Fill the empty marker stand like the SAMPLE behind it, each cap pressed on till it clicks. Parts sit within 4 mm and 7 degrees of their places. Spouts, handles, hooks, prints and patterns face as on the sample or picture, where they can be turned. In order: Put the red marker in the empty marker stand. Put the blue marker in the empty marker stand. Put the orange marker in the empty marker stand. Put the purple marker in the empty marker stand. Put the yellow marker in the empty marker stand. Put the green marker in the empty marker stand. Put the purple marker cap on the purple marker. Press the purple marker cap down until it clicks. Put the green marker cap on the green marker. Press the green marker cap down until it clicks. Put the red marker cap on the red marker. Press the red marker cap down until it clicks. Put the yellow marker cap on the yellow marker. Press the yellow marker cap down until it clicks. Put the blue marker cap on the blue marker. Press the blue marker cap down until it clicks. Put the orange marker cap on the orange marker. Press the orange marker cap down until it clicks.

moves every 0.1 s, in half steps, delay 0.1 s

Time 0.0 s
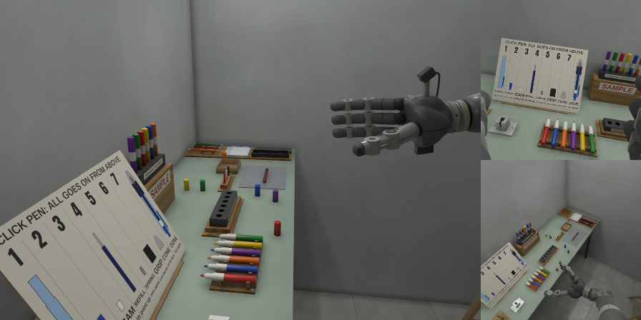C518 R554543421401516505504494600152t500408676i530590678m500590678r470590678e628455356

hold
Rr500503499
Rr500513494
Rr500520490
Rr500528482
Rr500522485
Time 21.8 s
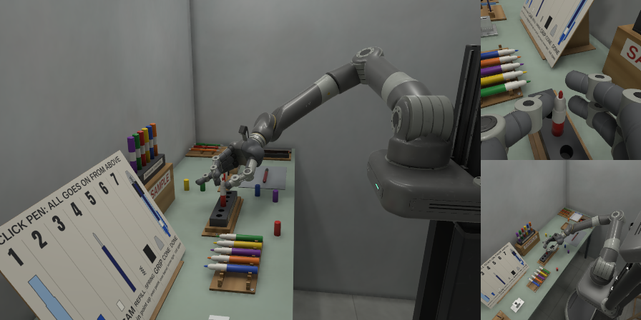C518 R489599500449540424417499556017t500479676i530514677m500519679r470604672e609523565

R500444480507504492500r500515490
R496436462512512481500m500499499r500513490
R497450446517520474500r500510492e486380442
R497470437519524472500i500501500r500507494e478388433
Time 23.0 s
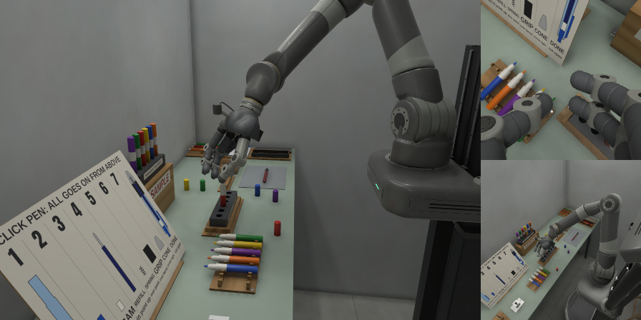C518 R487583471457584465450511586017t500479676i530519678m500519678r470624657e593465516

R497504464512516481500e471478418
R497506466513516483500e470488435
R495506464513516483500e470494447
R496510462512516481500e462500457
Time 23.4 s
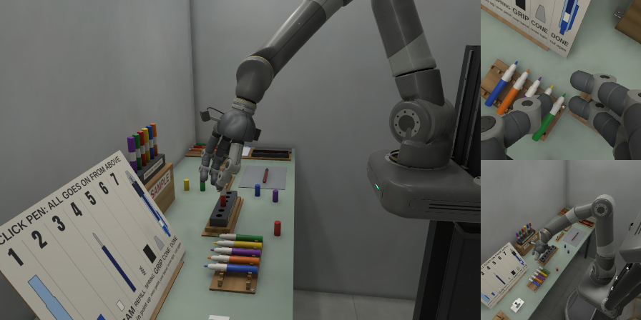C518 R486584463467592479463508593017t500479676i530519678m500519678r470624657e586459497

R496514460512516481500e454508467
R495518458514516481500e448514476
R495520458514518479500e441522482
R494528450515522476500e423534483
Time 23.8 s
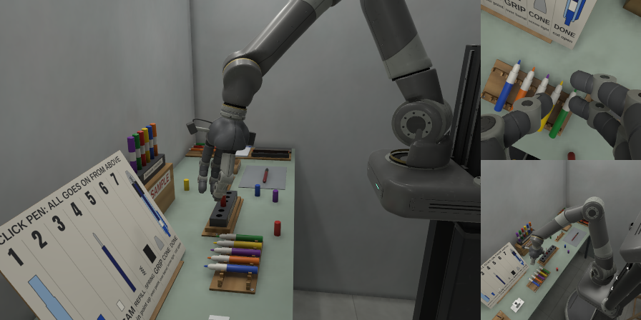C518 R486587454479597491476504597017t500479676i530519678m500519678r470624657e576461490

R494540442519524474500e400552480
R491550437522526469500e388566464
R490556433522528467500e386578442
R491560430524530466500e390588425
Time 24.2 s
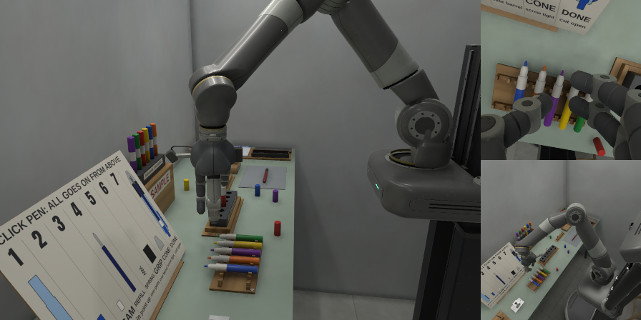C518 R484597442501600507495493600017t500479676i530519678m500519678r470624657e555471485

R494560432524528466500e403596418
R495556436520526469500e420598419
R496542452516520478500e446580438
R498526472510512488500e469552460
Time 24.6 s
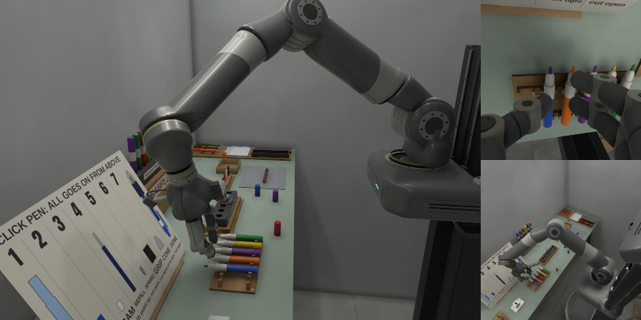C518 R483609428528594520512476596017t500479676i530519678m500519678r470624657e533492468

R500510490503506495500
R502502498500502498500
hold
hold
